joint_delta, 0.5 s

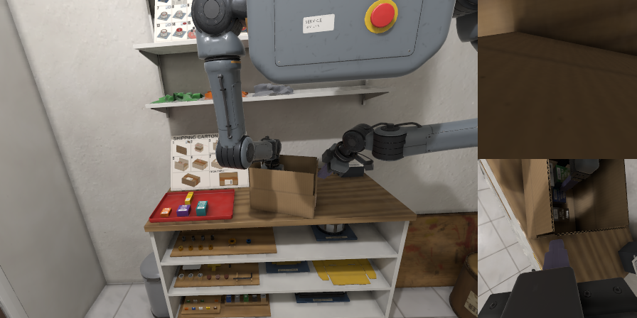R joints 2 41 -80 126 34 -53 -39, 250 -35 192, 50 37 -78, 86 -9 50, 0. L joints -1 0 -14 81 3 -80 0, 404 157 42, 0 0 -100, -20 -98 0, 66. Torso joints 699. Base. Camera -547 89 545, 92 21 -34, 20 -98 -7

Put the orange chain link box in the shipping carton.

R500500500500501500499501 L475527477660509388515500
